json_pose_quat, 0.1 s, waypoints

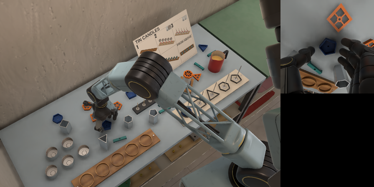R 673 354 47, -1 -1 -100, 64 -76 1, 67, tips 0 -46 176, 30 44 178, 0 44 178, -30 44 178. Base. Camera -69 531 1349, 52 -27 -81, -46 -89 0
{"arm": {"position": [0.673, 0.354, 0.047], "rotation": [0.005, 0.939, 0.343, -0.006], "gripper": 0.067, "thumb": [0.000, -0.046, 0.176], "index": [0.030, 0.044, 0.178], "middle": [0.000, 0.044, 0.178], "ring": [-0.030, 0.044, 0.178]}, "base": [0.000, 0.000, 0.000]}

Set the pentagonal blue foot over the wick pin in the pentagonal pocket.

{"arm": {"position": [0.673, 0.352, 0.046], "rotation": [-0.002, 0.938, 0.346, -0.001], "index": [0.030, 0.044, 0.179], "ring": [-0.030, 0.044, 0.179]}}
